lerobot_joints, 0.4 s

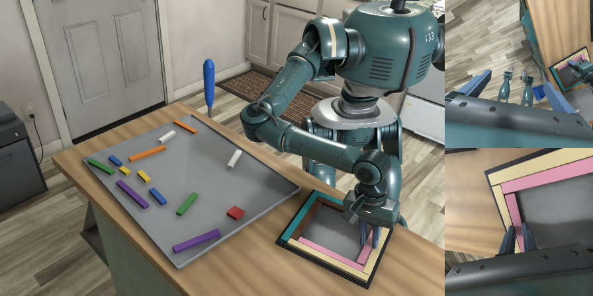R joints 63 46 -66 93 -107 83 85, 519 -224 888, 13 14 -98, -66 -72 -19, 16. L joints 125 17 -105 71 -57 97 -128, 497 79 1182, 0 0 -100, 0 -100 0, 110. Torso joints 396. Base. Camera 1068 -653 1602, -80 12 -59, 14 99 0
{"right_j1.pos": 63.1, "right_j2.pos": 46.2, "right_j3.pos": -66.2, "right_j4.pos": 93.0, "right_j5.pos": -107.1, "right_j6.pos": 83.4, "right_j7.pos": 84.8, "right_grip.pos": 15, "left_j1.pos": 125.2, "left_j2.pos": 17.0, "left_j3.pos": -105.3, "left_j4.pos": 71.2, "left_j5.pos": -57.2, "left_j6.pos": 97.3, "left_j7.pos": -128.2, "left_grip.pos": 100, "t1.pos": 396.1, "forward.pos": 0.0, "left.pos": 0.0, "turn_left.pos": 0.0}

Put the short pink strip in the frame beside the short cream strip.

{"right_j1.pos": 63.3, "right_j2.pos": 45.7, "right_j3.pos": -66.3, "right_j4.pos": 92.5, "right_j5.pos": -107.2, "right_j6.pos": 83.6, "right_j7.pos": 84.6, "right_grip.pos": 28, "left_j1.pos": 125.2, "left_j2.pos": 17.0, "left_j3.pos": -105.3, "left_j4.pos": 71.2, "left_j5.pos": -57.1, "left_j6.pos": 97.3, "left_j7.pos": -128.2, "left_grip.pos": 100, "t1.pos": 396.1, "forward.pos": 0.0, "left.pos": 0.0, "turn_left.pos": 0.0}
